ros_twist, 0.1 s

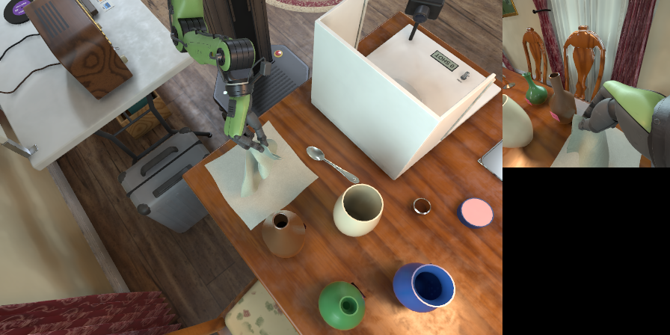R 623 -388 230, 55 17 -82, 25 -97 -3, 0, tips 16 37 126, 17 52 126, 6 45 63, -10 43 56. Camera 950 -541 983, -37 12 -92, 61 78 -14

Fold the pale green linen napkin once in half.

twist: {linear: {x: 0.005, y: -0.085, z: 0.060}, angular: {x: 0.15, y: -0.55, z: -0.39}}
gripper: {position: 0.000}
thumb: {thumb_x: 0.000, thumb_y: 0.000, thumb_z: 0.000}
index: {index_x: 0.000, index_y: 0.000, index_z: 0.000}
middle: {middle_x: 0.000, middle_y: 0.000, middle_z: 0.000}
ring: {ring_x: 0.000, ring_y: 0.000, ring_z: 0.000}
